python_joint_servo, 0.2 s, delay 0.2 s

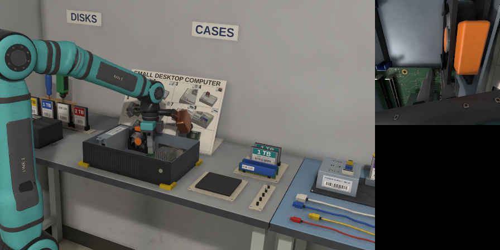R joints 36 -6 120 -3 65 63, 466 -310 829, -1 -5 -100, 99 -14 0, 13. Base. Camera -974 -509 1430, 94 5 -32, 6 -100 5
arm.servo_j([0.634, -0.103, 2.094, -0.049, 1.128, 1.097])
arm.gripper.move(0.013)
base.move(0.000, 0.000, 0.000)

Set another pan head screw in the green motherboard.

arm.servo_j([0.636, -0.140, 1.978, -0.046, 1.279, 1.087])
